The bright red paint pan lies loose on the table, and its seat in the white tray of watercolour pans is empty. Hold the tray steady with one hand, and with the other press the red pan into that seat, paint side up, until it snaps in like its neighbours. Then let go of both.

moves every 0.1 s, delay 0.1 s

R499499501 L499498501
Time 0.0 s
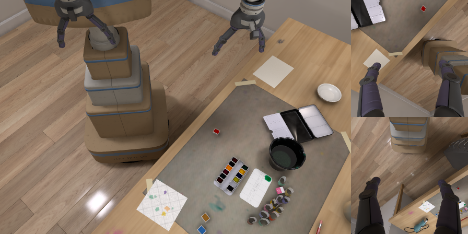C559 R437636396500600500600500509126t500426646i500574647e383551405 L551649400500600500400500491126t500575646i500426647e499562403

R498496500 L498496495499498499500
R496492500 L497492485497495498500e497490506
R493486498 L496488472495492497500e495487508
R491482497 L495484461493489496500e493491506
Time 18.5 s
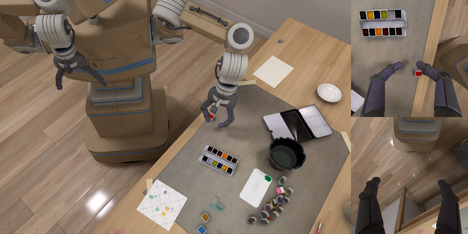C559 R422676387500600500600500509126t500426646i500574647e371611408 L535694364491598481409500540029t500523646i500477647e498617410

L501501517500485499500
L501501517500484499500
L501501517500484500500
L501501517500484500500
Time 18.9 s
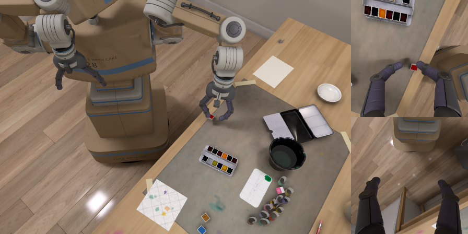C559 R422676387500600500600500509126t500426646i500574647e371611408 L536695371496598479402500518029t500523646i500477647e492616412

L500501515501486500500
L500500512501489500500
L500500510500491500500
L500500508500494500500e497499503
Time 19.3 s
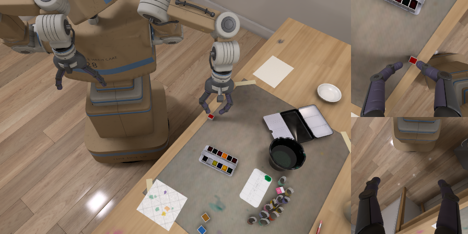C559 R422676387500600500600500509126t500426646i500574647e371611408 L537695375499598479400500503029t500523646i500477647e488616413

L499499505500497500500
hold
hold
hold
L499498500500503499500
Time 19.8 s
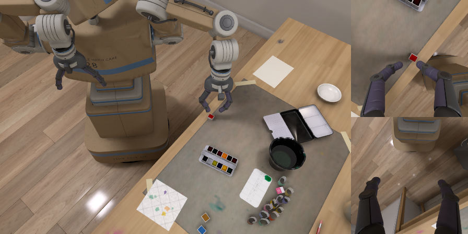C559 R422676387500600500600500509126t500426646i500574647e371612408 L537696376500598479400500500029t500523646i500477647e487615414

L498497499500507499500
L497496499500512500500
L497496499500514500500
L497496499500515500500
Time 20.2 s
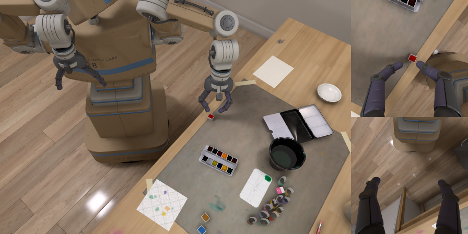C559 R422676387500600500600500509126t500426646i500574647e371612408 L536695375498598479401500513029t500523646i500477647e489615414

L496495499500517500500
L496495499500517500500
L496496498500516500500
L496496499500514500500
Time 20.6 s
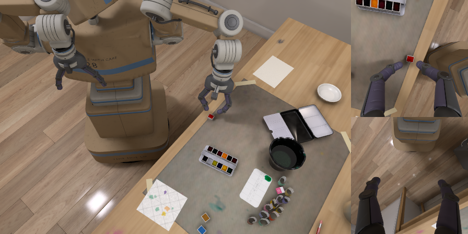C559 R422676387500600500600500509126t500426646i500574647e371612408 L535694374492598481408500538029t500523646i500477647e491615413

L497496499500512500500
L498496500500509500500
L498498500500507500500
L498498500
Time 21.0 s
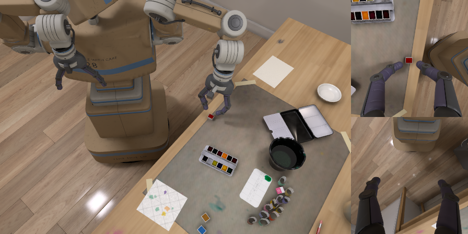C559 R422676387500600500600500509126t500426646i500574647e371612408 L534693374490598482414500551029t500523646i500477647e493615413

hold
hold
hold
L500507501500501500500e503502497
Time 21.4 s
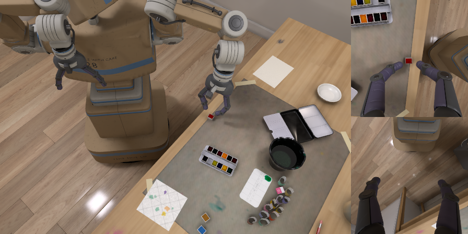C559 R422676387500600500600500509126t500426646i500574647e371612408 L534693373490598482415500552029t500523646i500477647e493615413

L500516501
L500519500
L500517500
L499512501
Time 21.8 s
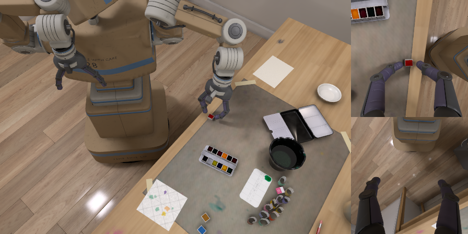C559 R422676387500600500600500509126t500426646i500574647e371612408 L534701373489598483415500553029t500523646i500477647e493618410

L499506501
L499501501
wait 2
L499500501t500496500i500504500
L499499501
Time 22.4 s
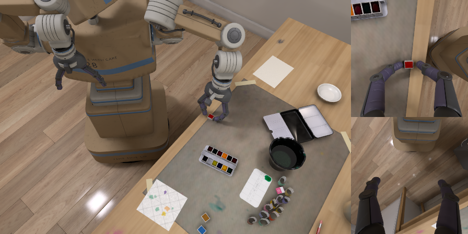C559 R422676387500600500600500509126t500426646i500574647e371612408 L534702373489598482415500553029t500523646i500477646e493618409

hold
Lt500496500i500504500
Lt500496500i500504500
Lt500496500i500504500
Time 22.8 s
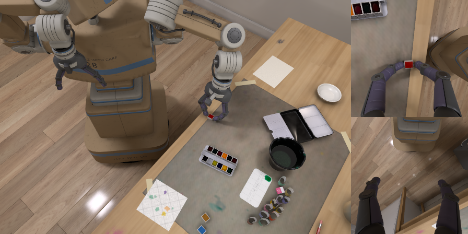C559 R422676387500600500600500509126t500426646i500574647e371612408 L534702373489598483415500553021t500519646i500481646e493618409

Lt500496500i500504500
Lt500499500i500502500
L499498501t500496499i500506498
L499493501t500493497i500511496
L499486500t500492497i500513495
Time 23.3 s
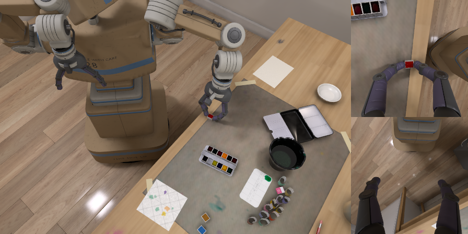C559 R422676387500600500600500509126t500426646i500574647e371612408 L534700373489598483415500553016t500516646i500484646e493618409

L499480497499496500500i500511496
L498479493498491501500t500496499i500507498
L497484489498487501500i500505499
L497490486498483501500
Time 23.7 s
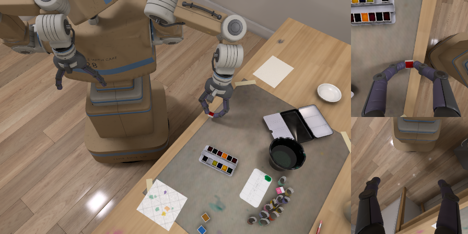C559 R422676387500600500600500509126t500426646i500574647e371611408 L534694370491597480410500543016t500516646i500484646e493616412

L497495484497482500500
L497497484497482500500i500506498e495500500
L497498484497482501500
L497497485497482501500
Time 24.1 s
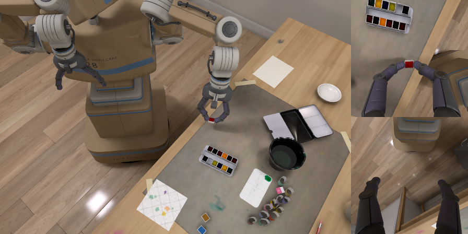C559 R422676387500600500600500509126t500426646i500574647e371611408 L533693362496596474401500514016t500516646i500483647e491615413

L497498485497482500500
L497498485497482500500
L496498485497482501500
L497498485497482501500
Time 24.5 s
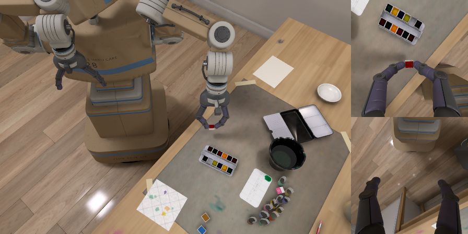C559 R422676387500600500600500509126t500426646i500574647e371611408 L532693356502596471400499491016t500516646i500483647e487617412

L497498484497481500500
L497497484497482500500
L496498485497482501500
L496498484497481501500
